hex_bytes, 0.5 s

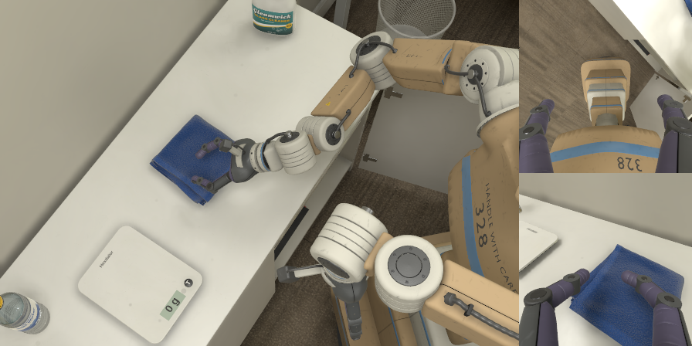R -161 1183 482, -85 52 9, 12 2 99, 40, tips 0 -28 146, 0 28 147. L 96 885 176, 7 100 1, -20 0 98, 126, tips 0 75 146, 0 -74 147. Camera 1996, -3 93 37, 100 3 0

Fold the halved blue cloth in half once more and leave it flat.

8117297BA59E7DB952AF68008008008008008008067FE802800800800000800800800800800800
